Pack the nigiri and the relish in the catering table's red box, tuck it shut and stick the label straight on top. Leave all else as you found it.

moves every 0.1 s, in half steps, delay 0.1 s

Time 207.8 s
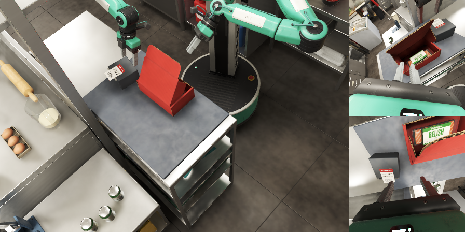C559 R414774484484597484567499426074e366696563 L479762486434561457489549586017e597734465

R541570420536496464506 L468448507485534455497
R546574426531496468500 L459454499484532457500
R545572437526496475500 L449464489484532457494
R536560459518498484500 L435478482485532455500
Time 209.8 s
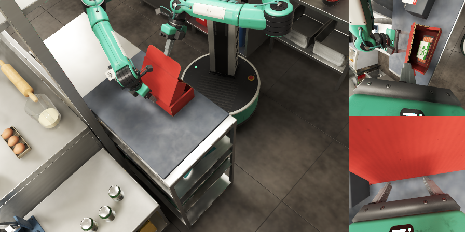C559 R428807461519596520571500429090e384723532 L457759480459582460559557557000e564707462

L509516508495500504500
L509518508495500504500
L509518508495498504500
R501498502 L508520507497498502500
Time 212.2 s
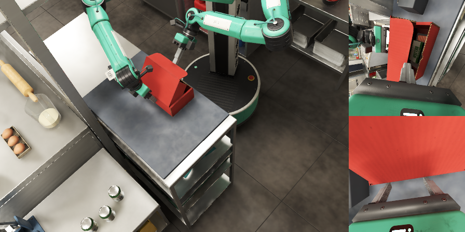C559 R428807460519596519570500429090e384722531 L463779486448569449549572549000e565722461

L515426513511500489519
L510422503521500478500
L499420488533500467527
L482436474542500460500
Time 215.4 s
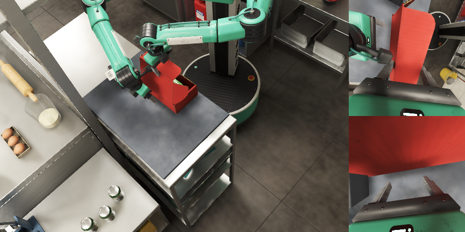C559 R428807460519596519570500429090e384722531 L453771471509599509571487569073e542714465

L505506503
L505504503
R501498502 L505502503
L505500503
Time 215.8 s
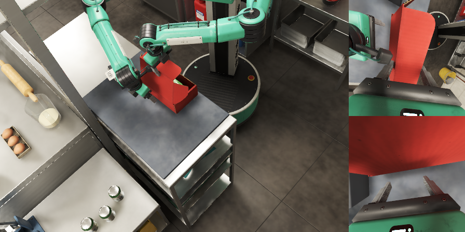C559 R428807461519596519570500429090e384722532 L453770471510599510571486569073e542714465

hold
R498488501500504500500 L505500503503500498513
R494470502500508497500
R485446507500518490500 L506488501504502499500
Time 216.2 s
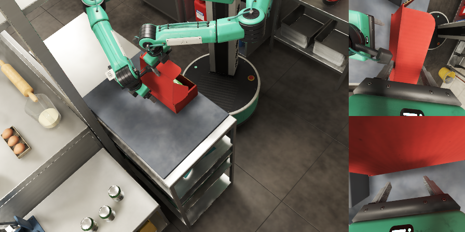C559 R428806460519596519570500428090e384722532 L453770471510599511571485569073e542714465

R474424515499530486500 L505462493507506505500
R464410523498540481500 L513440475514516515500
R464410528500546477500 L528426455521526524500
R467416533502548476495 L541434435529534531500e557510486
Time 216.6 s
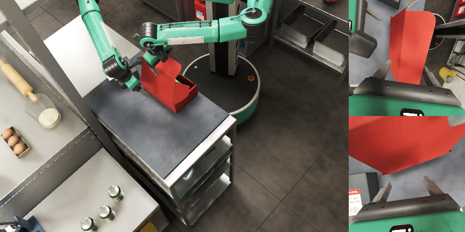C559 R422792463532594513554493416090e375717542 L454764469507598516575484564086e545714464

R470424539502548476500 L545454424532536534500e549522487
R472432545500546477474 L542488421533538535483e538544493
R474442558500546477500e453498603 L536524426531538537500e515558496
R485458568500542477480e459500606 L527552433529536533472
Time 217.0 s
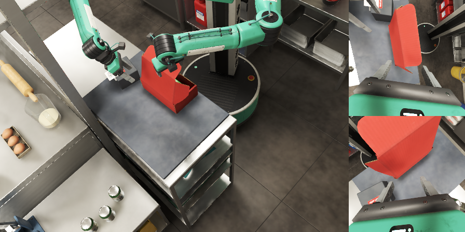C559 R416777470548588500524487404075e363714561 L461754456493594534590491543084e556718462

R501478576500538480500 L516570449526532530500
R515506567500530484500 L509580470521526524495
R523518543500520490500 L501568489514518517500
R520518520501510494500 L500544500507510509500
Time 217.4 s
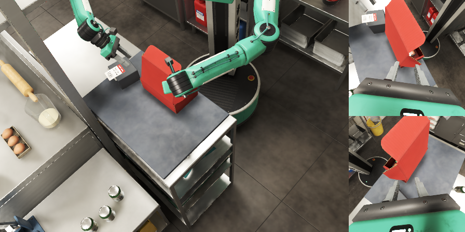C559 R414771484558580484492486401044e356715584 L465765442483581556598507519043e553731462

R513510507 L501520502
hold
L502498503498500501500
hold
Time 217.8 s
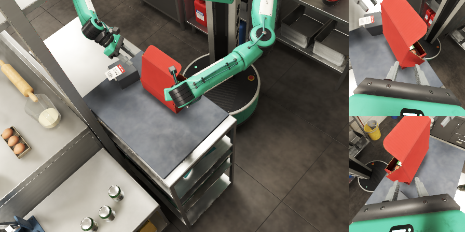C559 R416774488560577480485486402044e355716587 L465773441482577561598512513043e551735463

hold
L504498502
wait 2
R504498499
hold
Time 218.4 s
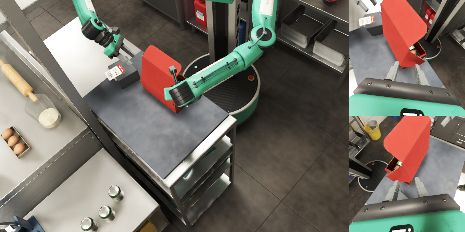C559 R416774488560577480485486402044e355716587 L465773441482577561598512513043e552735463

hold
R502498503
R505500503498500501500 L504500505498500501500
R518510506492500509500 L504512515492500509500
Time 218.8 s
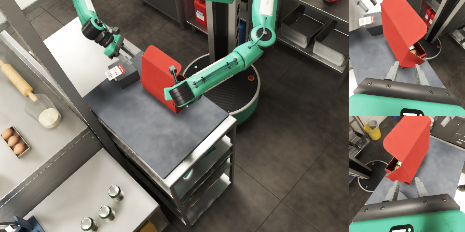C559 R416774487560577480485486402044e355716586 L465773441482577561598512513043e552735463

R531520511484502515500 L504524528485500517500
R535520508487502513500 L503524530487500515500
R530516502 L501518527e523512500
R523510494 L494512522500500500500
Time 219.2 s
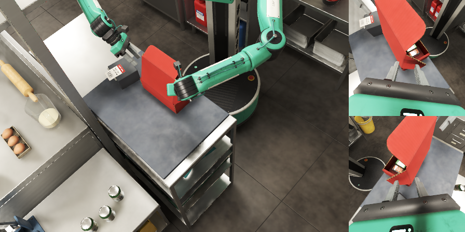C559 R422778489554580473486477404044e355716588 L465777446475580554597522512043e561739462

R521506491502500499500 L490506520503500498500
R520500490503500498500 L489500521503500498500
R521498488503500498500 L490498523503500498500
R521498488 L490498520
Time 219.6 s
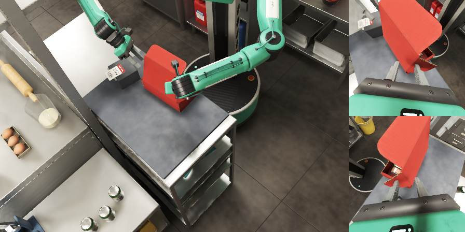C559 R426779486555580474486479403044e356716583 L463779450476580556597521512043e560740462

R518498491497500502500 L494500518498500501500
R518504501489500509500 L501504517490500510500
R519508511482500516500e501484502 L511508517484500518500
R525514519477500523500 L517516522479500524500
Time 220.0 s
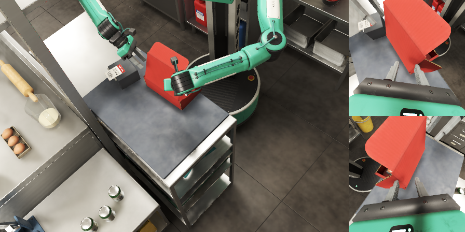C559 R428779486552581471487474404044e356715581 L462779453474581552596524511043e562741463

R528522519474502528500 L520526525474500528500
R528532519469502532500 L521538527469500532500e590534511
R528538519467500533500 L519546528467500533500e591536515
R529542518468500530500 L518552529472500532500e582542520
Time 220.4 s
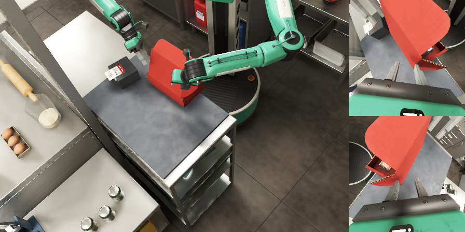C559 R432782490534582455494454411043e356711583 L466780457457583535589545503042e577744463

R523530510470500526500 L513540520475500530500
R512508509482500516500 L510510510482500519500
R505498506492500506500 L506500508
R500496503
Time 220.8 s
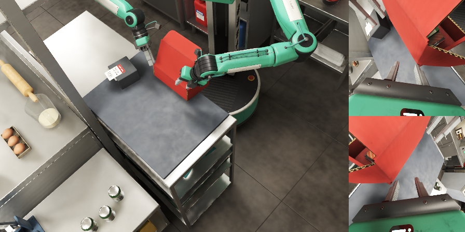C559 R436788492522579443503440420044e356715581 L469787460443579523581559495043e591751467

hold
hold
hold
L501498502
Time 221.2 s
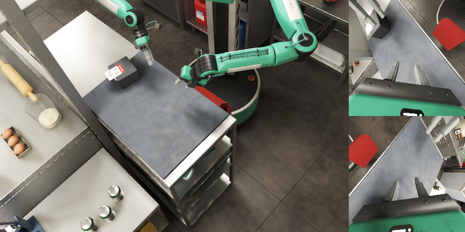C559 R436788492523578442503440420044e356716581 L469788460443579523581559496043e592751467

hold
hold
L501500502
hold
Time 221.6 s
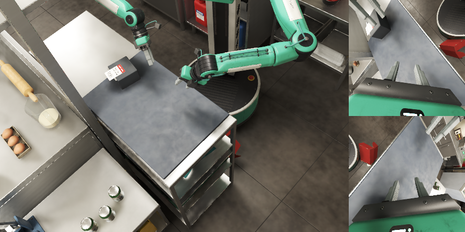C559 R436788492522578442503440420044e356716581 L469788460444579523581559496043e592751467

hold
hold
hold
hold
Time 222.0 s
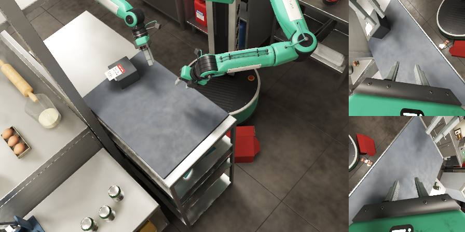C559 R436788492522578442503440420044e356716581 L469788460444579523581559496043e591751467

L523500510498488491500
L546504517495476481500
L567504524492466473500
L576506529491462469500
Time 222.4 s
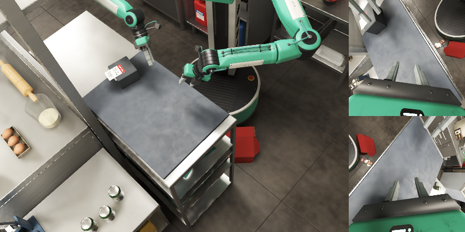C559 R436788492523578442503440420044e356716581 L475789462449584516586551504043e595748467

L582506530493458468500
L583506531491458466500
L583506531493458465500
L583504534493458465500e506474498
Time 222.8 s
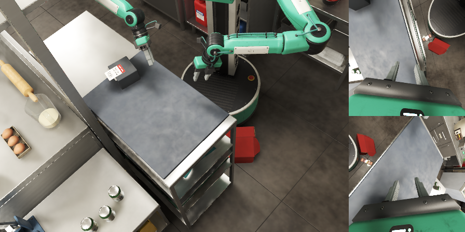C559 R436788492522578442503440420044e356716581 L492790469468595497591531528043e602742468

L584504536493460465500e500476497
L584504536493460465500e498482497
L586504535493458465500e495486497
L584502536493460465500
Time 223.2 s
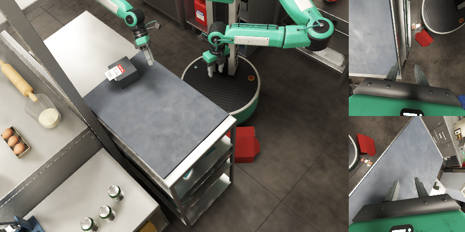C559 R436788492522578442503440420044e356715581 L509792476494599487583512554043e604737467

L571502533494466469500
L555500525494474477500
L532500515498486484500
L512498506499494493500
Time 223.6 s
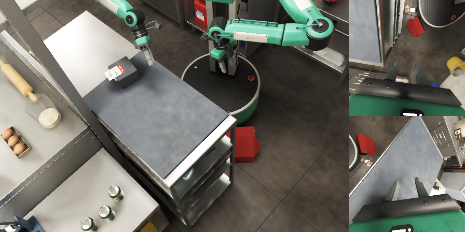C559 R436788492522578442503440420044e356716581 L522793481515597483571501570043e604736467

hold
hold
hold
hold
B499504500
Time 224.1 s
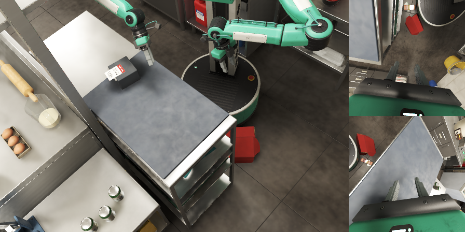C559 R436788492522578442503440420044e356716581 L523793481519597484569499572043e603736467

B496514500
L504500502 B492524500
B492525500
B495516500
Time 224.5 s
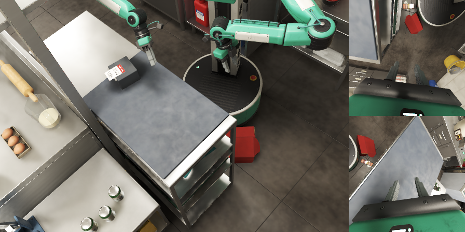C559 R440788492523578442503440420044e362716581 L527793481519597484569498572043e609736467

hold
hold
B500500500
B499502500
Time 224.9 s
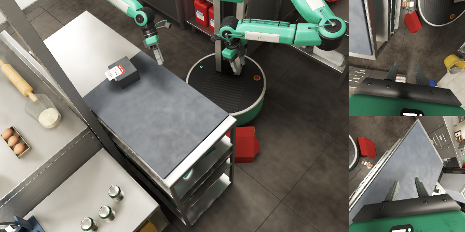C559 R446788491522578442503440420044e366716581 L533793481518597484569499572043e613736466

B499503500
B499504500
B499504500
B498504500
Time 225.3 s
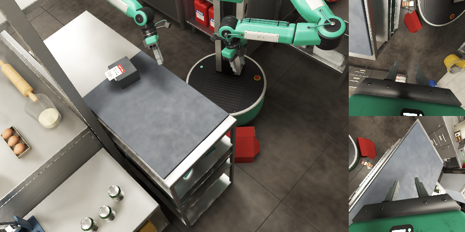C559 R447787492522578442503440420044e367716580 L534793481518597484569499572043e614736466

B498505500
B498506500
B498506500
B498506500
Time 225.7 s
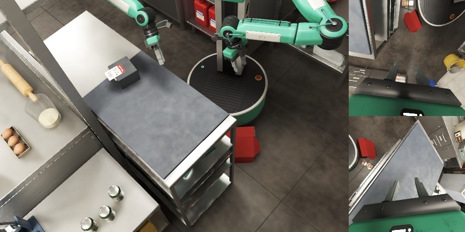C559 R449788492523578442503440420044e369716580 L536793481519597484569499572043e616736466

B498507500
B498508500
B498508500
B497508500
